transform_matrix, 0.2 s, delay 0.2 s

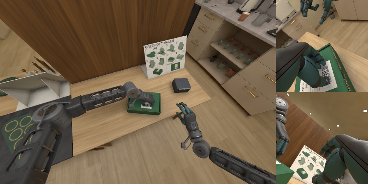R 424 -257 944, 85 23 -47, 46 12 88, 60, tips 15 9 125, 24 84 125, 6 84 126, -10 40 66. L 485 -66 873, 1 -2 -100, -2 100 -2, 32, tips 16 -25 124, 24 -73 127, 6 -71 126, -10 -40 66. Base. Head 0 60. Camera 227 0 1504, 50 0 -87, 0 -100 0
right matrix: -0.258 0.458 0.851 0.424 0.966 0.123 0.227 -0.257 -0.001 0.881 -0.474 0.944; gripper: 0.060; thumb: 0.015 0.009 0.125; index: 0.024 0.084 0.125; middle: 0.006 0.084 0.126; ring: -0.010 0.040 0.066
left matrix: -1.000 -0.024 0.014 0.485 -0.024 0.999 -0.022 -0.066 -0.013 -0.023 -1.000 0.873; gripper: 0.032; thumb: 0.016 -0.025 0.124; index: 0.024 -0.073 0.127; middle: 0.006 -0.071 0.126; ring: -0.010 -0.040 0.066
base: 0.000 0.000 0.000
head: 0.000 1.047

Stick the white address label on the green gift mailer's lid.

right matrix: -0.258 0.458 0.851 0.423 0.966 0.123 0.227 -0.258 -0.001 0.880 -0.474 0.944; middle: 0.006 0.084 0.125; ring: -0.010 0.041 0.066
left matrix: -1.000 -0.024 0.005 0.483 -0.024 0.999 -0.022 -0.064 -0.005 -0.022 -1.000 0.860; gripper: 0.036; thumb: 0.014 -0.023 0.124; index: 0.024 -0.071 0.126; middle: 0.006 -0.074 0.128
head: -0.002 1.047
